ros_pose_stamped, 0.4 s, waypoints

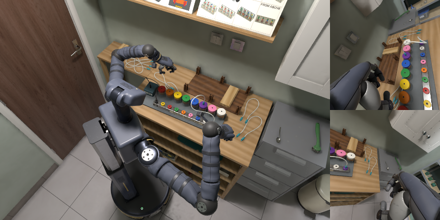R 419 -323 1227, 0 0 -100, 100 0 0, 15, tips 17 26 107, 17 68 108, 6 44 74, -10 40 66, -22 39 60. L 437 234 1196, 2 3 -100, -93 37 -1, 15, tips 17 -26 106, 17 -68 108, 7 -44 74, -10 -40 66, -21 -39 60. Base. Camera -63 -646 2204, 27 51 -81, 86 -50 -3
right_pose: {position: {x: 0.4186, y: -0.3232, z: 1.2269}, orientation: {x: 0.706, y: 0.708, z: 0.002, w: 0.000}}
right_gripper: {position: 0.0152}
right_thumb: {thumb_x: 0.0171, thumb_y: 0.0258, thumb_z: 0.1067}
right_index: {index_x: 0.0172, index_y: 0.0682, index_z: 0.1080}
right_middle: {middle_x: 0.0060, middle_y: 0.0437, middle_z: 0.0742}
right_ring: {ring_x: -0.0098, ring_y: 0.0399, ring_z: 0.0660}
right_little: {little_x: -0.0216, little_y: 0.0394, little_z: 0.0599}
left_pose: {position: {x: 0.4371, y: 0.2336, z: 1.1959}, orientation: {x: -0.561, y: 0.827, z: 0.008, w: 0.018}}
left_gripper: {position: 0.0155}
left_thumb: {thumb_x: 0.0171, thumb_y: -0.0256, thumb_z: 0.1064}
left_index: {index_x: 0.0174, index_y: -0.0683, index_z: 0.1078}
left_middle: {middle_x: 0.0066, middle_y: -0.0439, middle_z: 0.0739}
left_ring: {ring_x: -0.0101, ring_y: -0.0404, ring_z: 0.0658}
left_little: {little_x: -0.0211, little_y: -0.0388, little_z: 0.0596}
base: {forward: 0.0000, left: 0.0000, turn_left: 0.000}

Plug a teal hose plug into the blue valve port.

right_pose: {position: {x: 0.4186, y: -0.3235, z: 1.2267}, orientation: {x: 0.706, y: 0.708, z: 0.002, w: 0.000}}
right_thumb: {thumb_x: 0.0168, thumb_y: 0.0256, thumb_z: 0.1064}
right_middle: {middle_x: 0.0060, middle_y: 0.0438, middle_z: 0.0744}
right_ring: {ring_x: -0.0098, ring_y: 0.0398, ring_z: 0.0660}
right_little: {little_x: -0.0213, little_y: 0.0394, little_z: 0.0593}
left_pose: {position: {x: 0.4183, y: 0.3240, z: 1.2276}, orientation: {x: -0.706, y: 0.708, z: 0.000, w: -0.002}}
left_gripper: {position: 0.0157}
left_index: {index_x: 0.0174, index_y: -0.0682, index_z: 0.1078}
left_middle: {middle_x: 0.0066, middle_y: -0.0438, middle_z: 0.0734}
left_ring: {ring_x: -0.0102, ring_y: -0.0405, ring_z: 0.0652}
left_little: {little_x: -0.0208, little_y: -0.0387, little_z: 0.0596}
